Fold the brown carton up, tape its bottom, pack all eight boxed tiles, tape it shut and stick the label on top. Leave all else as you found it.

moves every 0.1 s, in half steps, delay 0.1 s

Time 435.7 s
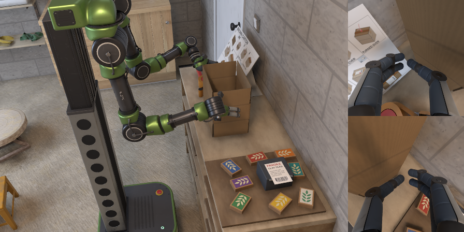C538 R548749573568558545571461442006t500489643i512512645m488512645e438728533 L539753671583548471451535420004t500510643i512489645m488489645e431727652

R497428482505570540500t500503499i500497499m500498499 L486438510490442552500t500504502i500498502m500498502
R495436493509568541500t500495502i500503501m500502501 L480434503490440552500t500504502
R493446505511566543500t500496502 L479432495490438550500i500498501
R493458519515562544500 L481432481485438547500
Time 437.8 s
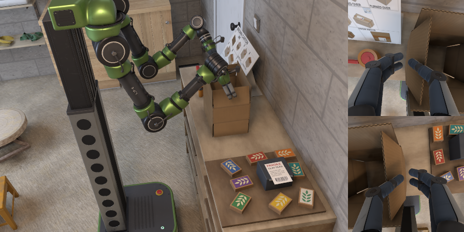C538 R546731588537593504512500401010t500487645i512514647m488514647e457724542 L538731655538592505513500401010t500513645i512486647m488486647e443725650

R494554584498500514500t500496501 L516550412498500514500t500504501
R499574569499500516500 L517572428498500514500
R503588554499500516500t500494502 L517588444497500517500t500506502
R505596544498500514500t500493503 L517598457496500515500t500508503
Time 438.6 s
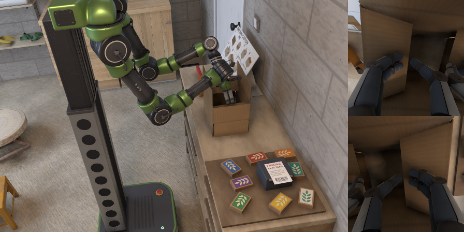C538 R546757607521598502512499401014t500482647i512514647m488512646e462721549 L543756636521598503513500401013t500518647i512486647m488488646e446724645

R504580489m500503501 L504580510499500504500m500497501
R504566489501500504500m500504501 L502568510499500504500m500496501
R502542489m500504502 L501542506
Rm500504502 Lm500495501
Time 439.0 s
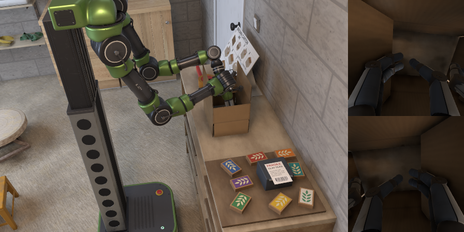C538 R547770606517598501512499401011t500485646i512514647m488512646e462721549 L544770637517598502513500401012t500516646i512486647m488488646e446724645

R501508494
R499498496 L498498500
R496478501502500498500m500502500 L497478496500500498500m500497500
R494454503501500496500m500501499 L495452493499502496500
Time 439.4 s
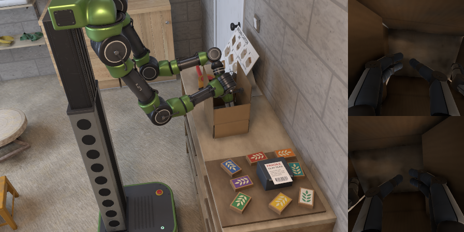C538 R547771605517598501512499401012t500485646i512514647m488515648e463721549 L544771637517599502513500401012t500516646i512486647m488486647e446724645

R493422507503500493500 L494416491499502492500
R493396507503500493500 L490390489499500492500
R495372507503500495500 L486366490497500492500
R499360506505498495500 L482356491497500494500
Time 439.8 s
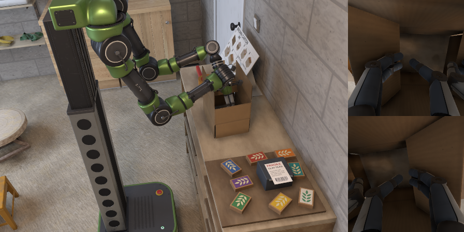C538 R547758607521598503512500401012t500485646i512514647m488514646e462722549 L543758636521598502513499401013t500516646i512486647m488485646e446724645

R503354504506498497500 L481350493495502495500m500500501
R507352505508498497500m500499500 L479350493493502495500m500502500
R516360512514498500500 L469358485485504496500
R530372523523496502500 L453374473477504498500
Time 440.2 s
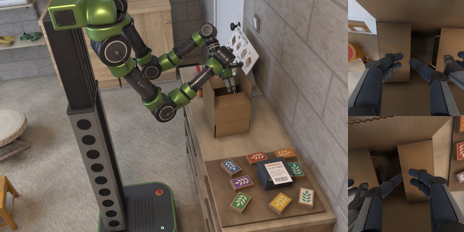C538 R548734608523597507513504401012t500485646i512514647m488515647e467719551 L540733635524597498512495401013t500516646i512486647m488485647e449723645

R555408540536494508500 L430412457464508500500
R576442556547490515500 L411448442452510502500
R590474566554488518500 L400478431444512505500
R595492570558488519500 L399494427442512505500
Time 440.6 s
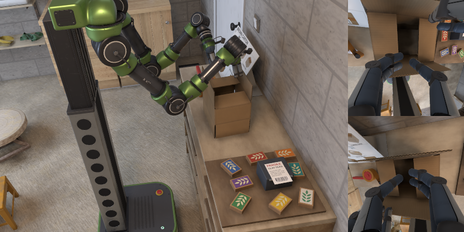C538 R557719616517595528516525405012t500485646i512514647m488514646e479712554 L529719627524594477507474404013t500515646i512486647m488486647e448723647

R587516563553490516500 L406516432444512505500
R574538553545494513500 L420534442452510504500
R546552533530496507500 L445550460468506503500
R523556516517498503500 L470554479
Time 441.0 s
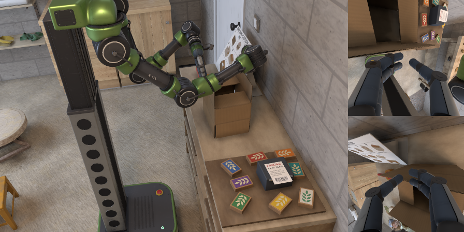C538 R572722627505584554518552417012t500485646i512514647m488514646e491703554 L514721615520583448503447415013t500515646i512486647m488486647e431727645

R505542505 L489540492
R500522500 L495522497498500500500
hold
hold
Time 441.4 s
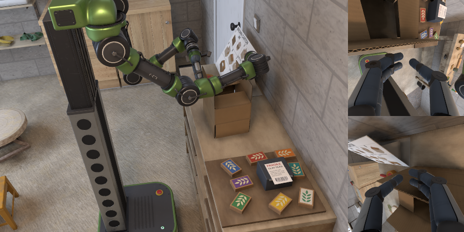C538 R573728628504581558518557420012t500485646i512514647m488514646e493701554 L512728614519581445502443418013t500515646i512486647m488486647e424728643

hold
hold
R484502501500496500500 L513502494500496500500
R468506501500490500500 L529506491500490500500
R447506497 L550504496
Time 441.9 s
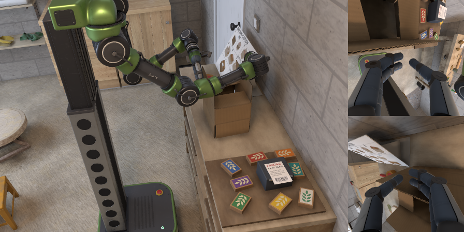C538 R572728628504581558519557420012t500485646i512514647m488514646e492702554 L513728613519581445504443418013t500515646i512486647m488486647e424728643

R431502489 L562502506
R422508482 L569508515
R421518478 L572518521
R425532476 L569530523
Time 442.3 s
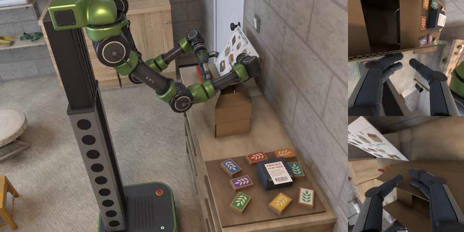C538 R562730627503581558522556420012t500485646i512514647m488515647e485708552 L523730614520581445507443418012t500515646i512486647m488486647e431728644

R433542475m500499500 L560540522
R447550476 L548546520
R458554481m500503501 L538550520i500495502
R469556483m500505502 L530550519i500493503
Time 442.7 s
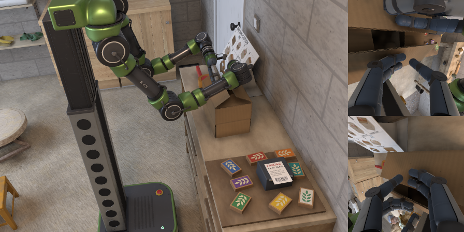C538 R552736623503581558522557421009t500485646i512514647m488509645e475715548 L533736618520581445506443418009t500515646i512492644m488486647e439726646

R475552486m500507503 L523548516i500491503
R484536488m500508503 L514534510i500489504
Rm500509503 Li500489503
Rm500510503 Li500490503m500496502
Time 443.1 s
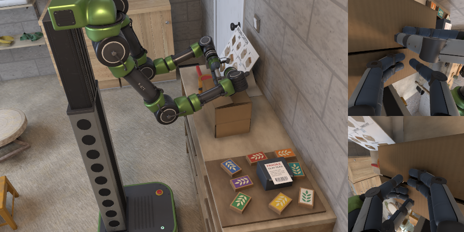C538 R548743621502581558522557421009t500485646i512514647m488509645e470718546 L536743620521581445506443418009t500515646i512489646m488489645e441725647

R498500498m500510503 L500500500i500490503m500495502
R500482498m500511503 L498482500
R500460498m500511503 L498460502m500495501
R503430491m500510503 L497430509m500496501
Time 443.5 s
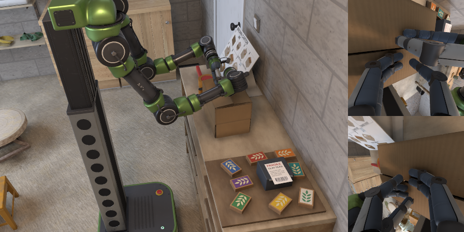C538 R548742621502581558522557421011t500485646i512514647m488513646e470719546 L537741620521581445506443418013t500515646i512485647m488486647e441725647

R503408481 L495408517m500500499
R506400463 L491400534m500502500
R506404448m500503501 L488404551i500498500
R507420446m500498500 L486422553i500503499m500501500
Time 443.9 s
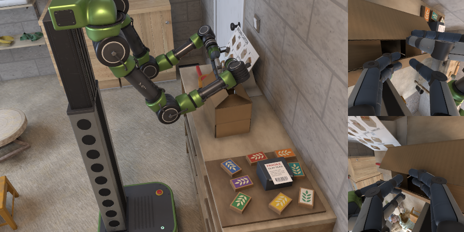C538 R549728617502581558522556420015t500485646i512514647m488521649e472718546 L536727624521581446506443418016t500515646i512479649m488485647e445724649

R506440452m500494498 L489440544i500506498
R503464469m500493498 L490466528
Li500504499
L496494503
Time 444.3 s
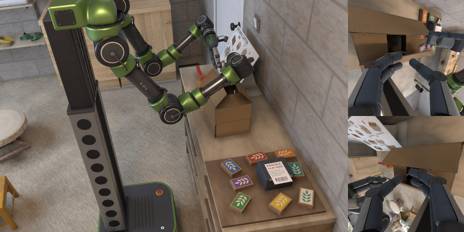C538 R550718610502581558522557420013t500485646i512514647m488516647e475716544 L535718631521581445506443418013t500515646i512484647m488486647e449723652

hold
L498498498
hold
B498503502
B494512508
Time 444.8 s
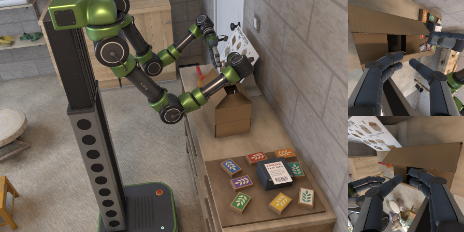C538 R550718610502581558522557420012t500485646i512514647m488514647e476716544 L535717632521581445506443418012t500515646i512486647m488486647e449723653

B487524516
B481536523
B475545530
B472551534
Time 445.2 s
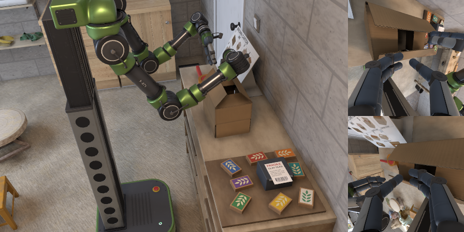C538 R544718623499581559525557422012t500485646i512514647m488514647e471716556 L528718644523582447510444418012t500515646i512486647m488486647e440723663

B471553535
B472551534
B474545531
B479537526
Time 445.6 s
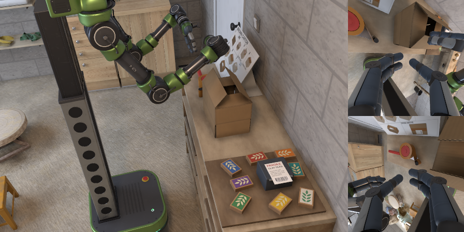C538 R522718661493582558533556424012t500485646i512514647m488514647e459716583 L504717680529581449518443420012t500515646i512486647m488486647e417723687

B485527519
B492515510
hold
hold
